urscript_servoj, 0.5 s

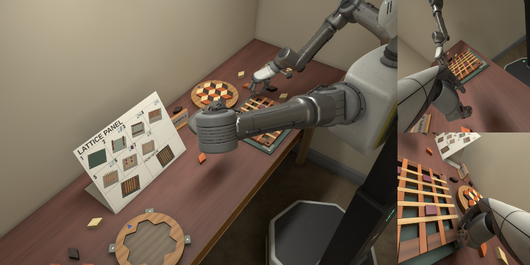R joints 82 44 -120 99 6 -14 83, 617 -48 851, 9 0 -100, 50 86 5, 16, tips 16 35 134, 26 66 135, 7 69 135, -11 44 65. L joints 62 102 -92 131 124 -29 -65, 402 369 932, 2 -5 -100, -25 97 -5, 21, tips 14 -25 134, 17 -77 136, 7 -47 80, -11 -43 71. Torso joints 773. Base. Camera -310 999 1966, 57 -41 -71, -60 -80 -2
servoj([1.4237, 0.7644, -2.0867, 1.7308, 0.1054, -0.2483, 1.4523]) # right
rq_move(215) # right
set_thumb([0.016, 0.035, 0.134]) # right
set_index([0.026, 0.066, 0.135]) # right
set_middle([0.007, 0.069, 0.135]) # right
set_ring([-0.011, 0.044, 0.065]) # right
servoj([1.0834, 1.7723, -1.5977, 2.2814, 2.1663, -0.4983, -1.1293]) # left
rq_move(204) # left
set_thumb([0.014, -0.025, 0.134]) # left
set_index([0.017, -0.077, 0.136]) # left
set_middle([0.007, -0.047, 0.080]) # left
set_ring([-0.011, -0.043, 0.071]) # left
set_torso([0.773])
set_base([0.000, 0.000, 0.0000])

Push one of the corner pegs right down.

servoj([1.4690, 0.7200, -2.0989, 1.7072, 0.1605, -0.2424, 1.4554]) # right
rq_move(193) # right
set_thumb([0.016, 0.030, 0.134]) # right
set_index([0.026, 0.071, 0.135]) # right
set_middle([0.007, 0.071, 0.135]) # right
set_ring([-0.011, 0.043, 0.071]) # right
servoj([1.0841, 1.7719, -1.5979, 2.2822, 2.1641, -0.4981, -1.1266]) # left
set_base([0.000, 0.000, -0.0001])
